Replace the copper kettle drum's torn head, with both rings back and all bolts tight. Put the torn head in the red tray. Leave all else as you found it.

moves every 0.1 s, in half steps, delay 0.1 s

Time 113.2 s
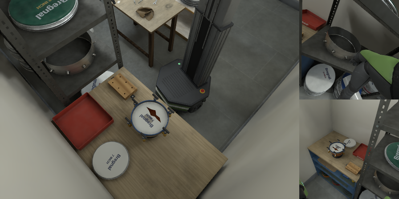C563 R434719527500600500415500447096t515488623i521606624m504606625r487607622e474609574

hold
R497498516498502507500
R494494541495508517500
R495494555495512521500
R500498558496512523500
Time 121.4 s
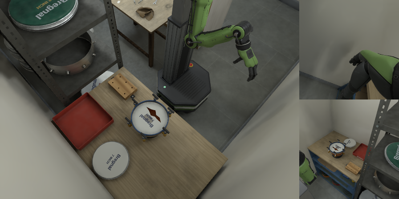C563 R624717404500600500558500418096t515488623i521606624m504606625r487607622e567717457

R500454500e502458499
R500448500e505454496
R500450500e505456496
R500456500e502458499
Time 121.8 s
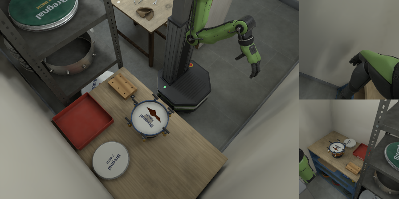C563 R624709404500600500558500418096t515488623i521606624m504606625r487607622e567710456

R500468500e494460507
Re493474509
hold
hold
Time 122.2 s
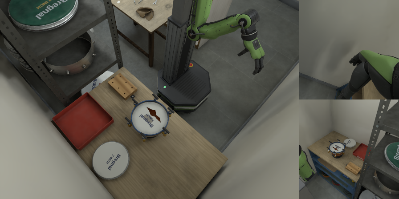C563 R624702404500600500558500418096t515488623i521606624m504606625r487607622e566702457

hold
hold
R510510469500508500500
R517524436500514500500
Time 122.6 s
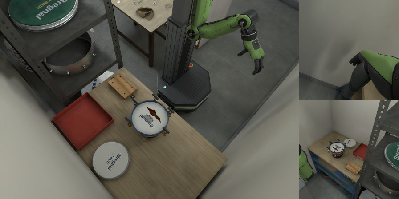C563 R624702404500600500558500418096t515488623i521606624m504606625r487607622e566702457

R517532419500518500500
R515530418500518500500
R508528418500518500500
R504524424497518499500
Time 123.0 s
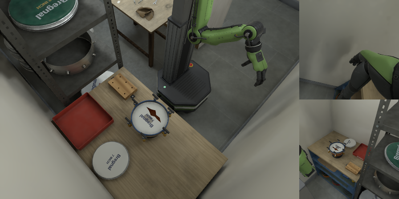C563 R627708389499600501548501412096t515488623i521606624m504606625r487607622e567700448

R500514453497512499500
R498504484
hold
hold
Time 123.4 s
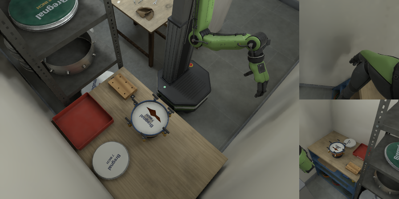C563 R628711379500600500540501408096t515488623i521606624m504606625r487607622e567698442

R500500500
hold
B503500497
B511500487
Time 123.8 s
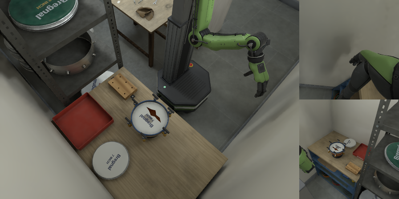C563 R628711379500600500540500408096t515488623i521606624m504606625r487607622e567698442

B523499472
R502502495 B535499457
R502504493 B546498446
B554497437
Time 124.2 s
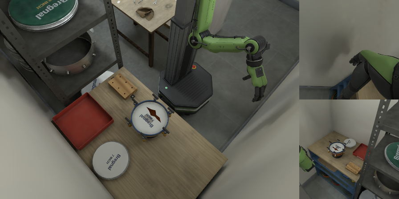C563 R623711370500600499533499406096t515488623i521606624m504606625r487607622e568698436

B559496430
B562496427
B562496427
B560496430
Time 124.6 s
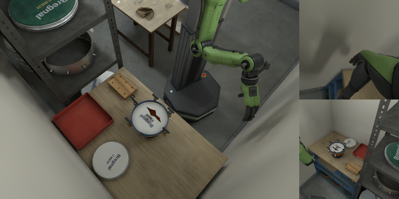C563 R609711345500600500513500401096t515488623i521606624m504606625r487607622e568698422

B554497436
B547497445
B537498456
B526499470
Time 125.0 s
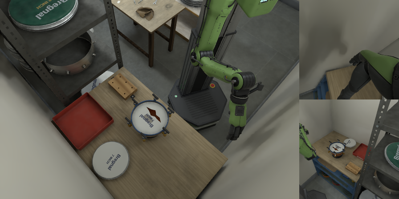C563 R591712325500600500494500400096t515488623i521606624m504606625r487607622e565698409

B513499486
R501496504 B504499493
R502496506 B500499486
B499499471
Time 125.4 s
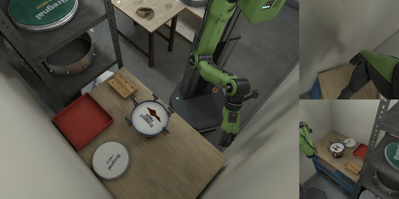C563 R585712319500600500488500401096t515488623i521606624m504606625r487607622e564698405

R498500501 B499499457
R496502499 B500499445
B500499436
B500499430
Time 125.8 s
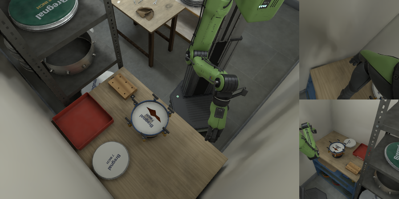C563 R569711324500600500477500403096t515488623i521606624m504606625r487607622e559698411

R501498502 B500499425
R501498502500502500500 B500499424
B500499426
B500499431
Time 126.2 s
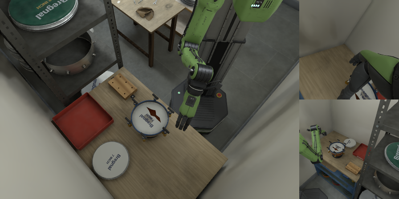C563 R542711338500600500456500410096t515488623i521606624m504606625r487607622e550698425

B499499438
B499499448
B499499459
B500499472
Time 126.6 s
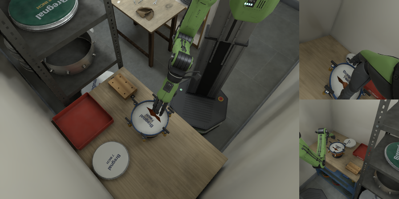C563 R521711354500600500440500420096t515488623i521606624m504606625r487607622e545698437

R501500497500500500500 B500499486
R501500496
hold
R502500499
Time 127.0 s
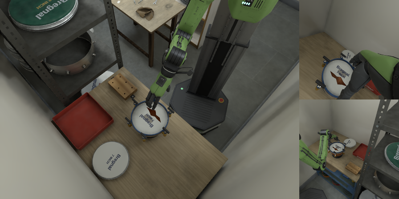C563 R515711359500600500436500424096t515488623i521606624m504606625r487607622e544698441

hold
hold
hold
Rt501501500i500501500 B500500500
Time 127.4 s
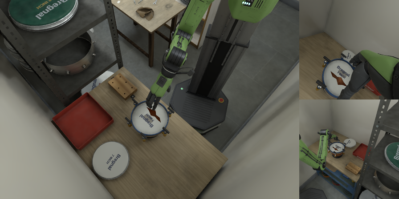C563 R516711358500600500436500423096t515488623i521606624m504606625r487607622e545698441

Rt524515503i501509496m500505499r500501500
Rt552545494i503520490m500517497r499510496
Rt557573475i505535476m500530490r498521491
Rt527587457i505531475m500536481r496525487
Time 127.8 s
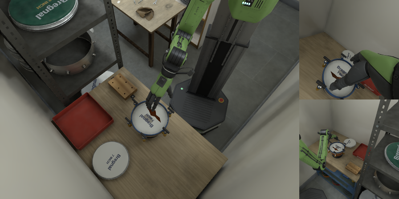C563 R516711358500600500436500423088t557516622i523619618m504619623r487613619e545698441

Rt492571459i503516484m500527482r496524482
Rt479541476i501505494
Rt485515492i499498502m501503497r499506495
Rt496499502i496487513m500488510r500497503
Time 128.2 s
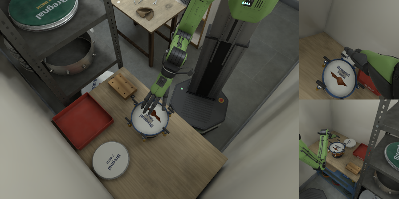C563 R516711358500600500436500423033t563599577i527643598m504652604r483641601e545698441

Rt494486510i490456528m499441521r502465520
Rt487472512i491426526m501404495r505419508
Rt475461505i496423511m502414459r507409468
Rt470459496i501451499r505441449
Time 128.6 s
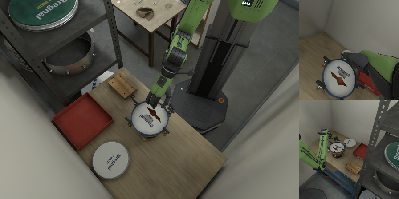C563 R516711358500600500436500423000t550581588i516583629m505567615r486576618e545698441

Rt478472493
Rt487485494i500495499m501498493
Rt495496498i500497499m501500495r500500494
R495508504496500501500t497498498r500501496
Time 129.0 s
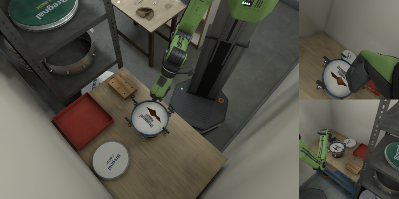C563 R516711358500600500436500423000t524547582i518551625m506543578r490539570e545698441

R480536520486502507500
R469560539474504512500
R473564555468500512500
R483556553469494509500
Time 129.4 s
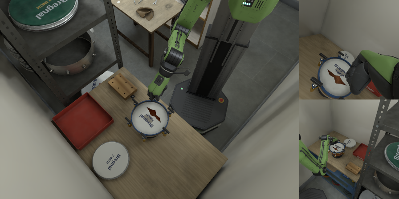C563 R511720363494599488435487425000t521544580i518546624m506544575r490540566e543699453

R494552536481492505500
R498550518490492502500
R499548504496494501500
R503542503498496501500
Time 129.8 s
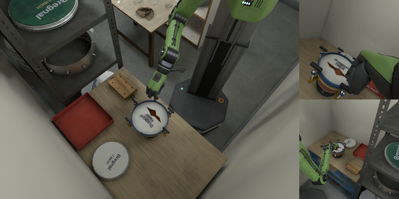C563 R510731370492596475440475424000t521544580i518546624m506544575r490540566e542696472

R511524513500496500500
R519508523500496500500
R522500524500496500500
R521500522500496500500i500499500
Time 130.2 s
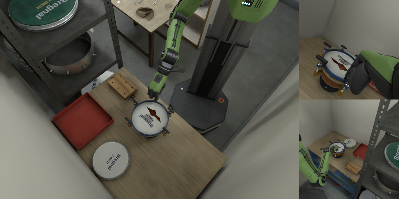C563 R512735372493596474442474422000t521544580i517552626m506544575r490540566e544696476

R519500523i500495499
R519500523502498499500i501489497
R516500520502498499500i502483496
R513502517i503478494
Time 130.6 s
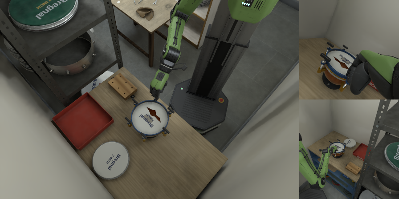C563 R515735375493596474444474421000t521544580i514566628m506544575r490540566e545695480

Ri504474494
Ri504473493
Ri505470491
Ri505468490
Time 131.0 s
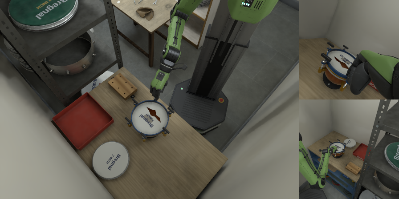C563 R515735375493596473444474421000t521544580i514566628m506544575r490540566e546695480

Ri506467489
Ri505466488
Ri503478490
Ri500500501
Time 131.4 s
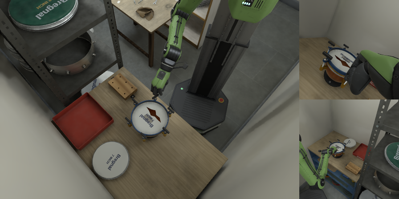C563 R516735377493596474444475421000t521544580i519536619m506544575r490540566e546695481

R500500500i499504502
R503500503500498500500i499503501
hold
R503498503t500501500i500502501
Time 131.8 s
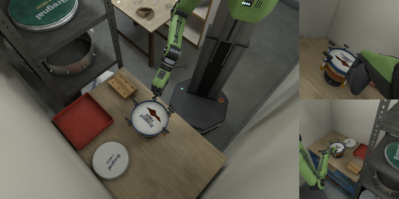C563 R516735377494596474445475421000t521543580i518543623m506544575r490540566e546694482

hold
hold
Ri499502501
Ri499502501
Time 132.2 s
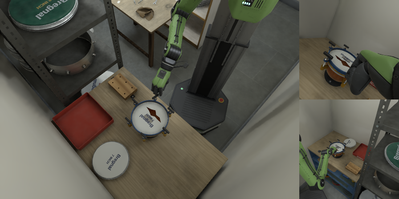C563 R516735377493596474445475421000t521544580i518545624m506544575r490540566e546694483

R500500487
R496500465500502500500i500502501
R486500462500504500500
R480500480500504500500
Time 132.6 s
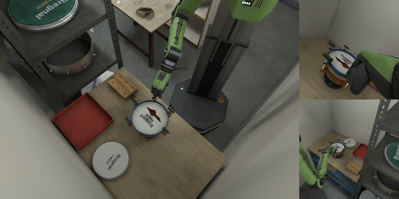C563 R516735373493596474444475421000t521544580i517548625m506544575r490540566e547696479

R486500507
R502498529500500500500
R502498540
R490500538
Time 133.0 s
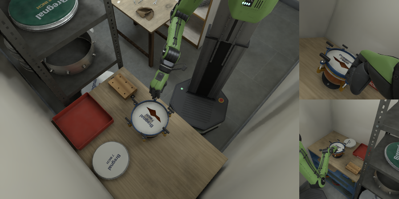C563 R514735375493596474443475422000t521544580i518547624m506544575r490540566e545695479

R474502527500504500500
R460502513500506500500i499501500
R459502494500508500500
R467500474500508500500
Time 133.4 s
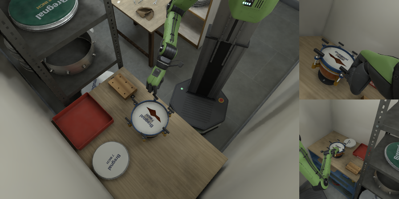C563 R510735380492596474441475423000t521544580i518545624m506544575r490540566e539691485

R486498461i499503501
R503498456
R521498465500496500500i499504501
R533498479500494500500i499504501
